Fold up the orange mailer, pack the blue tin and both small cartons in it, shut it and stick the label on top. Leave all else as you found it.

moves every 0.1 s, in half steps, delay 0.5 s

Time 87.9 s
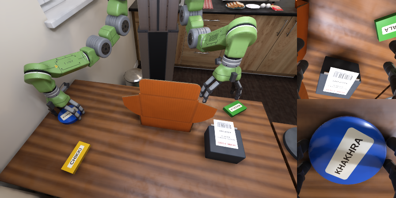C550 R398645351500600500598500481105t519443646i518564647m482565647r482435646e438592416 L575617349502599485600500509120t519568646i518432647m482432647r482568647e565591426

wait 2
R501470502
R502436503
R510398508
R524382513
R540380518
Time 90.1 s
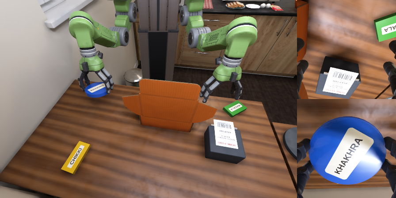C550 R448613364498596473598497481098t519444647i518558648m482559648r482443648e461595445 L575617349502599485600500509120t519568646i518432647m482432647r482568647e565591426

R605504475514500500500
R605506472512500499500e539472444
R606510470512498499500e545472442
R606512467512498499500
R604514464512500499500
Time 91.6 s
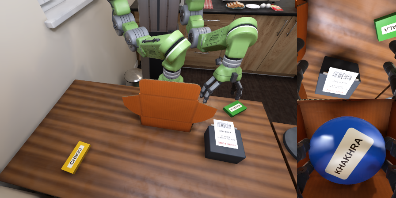C550 R522620346499600500598501481098t519444647i518558648m482559648r482443648e488582411 L575617349501599485600500509120t519568646i518432647m482432647r482568647e565591427

R496498501
hold
hold
R497498502
hold
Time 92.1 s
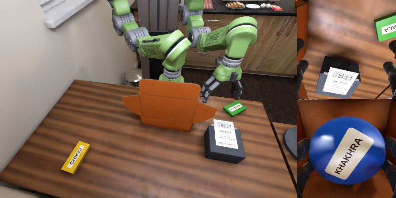C550 R521620346500600500598500481098t519444647i518558648m482559647r482443648e488582411 L575617349501599485600500509120t519568646i518432647m482432647r482568647e565591427

Rt499519500i501475501m501474501r501526501
R498510504
R497534502
R497558502i501475501m501473501r501526500
R497570502
R498572501
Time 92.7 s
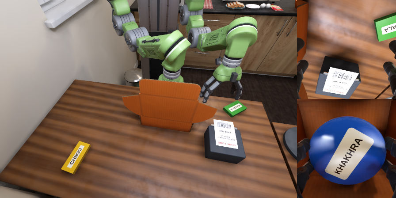C550 R521620346500600500598500481098t519444647i518558648m482559647r482443648e488582411 L575617349501599485600500509120t519568646i518432647m482432647r482568647e565591427

R498570501
R500558503i501475501m501474501r501526500
R498542504i501475501m501473501r501526500
R498526504t500510500i501487501m501487501r501513501
R497510502t500499500i500500501m500500501r500500501
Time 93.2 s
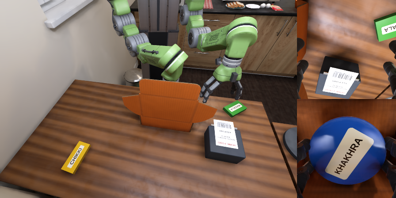C550 R521634346500600500598500481098t519444647i518558648m482559647r482443648e487592412 L575617349501599485600500509120t519568646i518432647m482432647r482568647e565591427

R498498501i500501500m500501500r500499500
Rt500499500i500501500m500501500r500499500
Rt500499500i500501500m500501500r500498500
Rt500498500i500502500m500502500r500498500
Rt500491501i500509500m500509500r500490500
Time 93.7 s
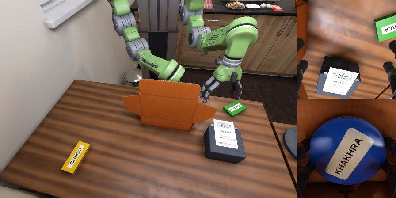C550 R521644346500600500598500481100t519443647i518560648m482560647r482442648e486597414 L575617349501599484600500509120t519568646i518432647m482432647r482568647e565591427

Rt500489500m500507500r500491499
Ri500505499r500495498
Rt500497499i500500499m500500499r500499499
R498492504r500499499
R500468503
R500436503i500501500
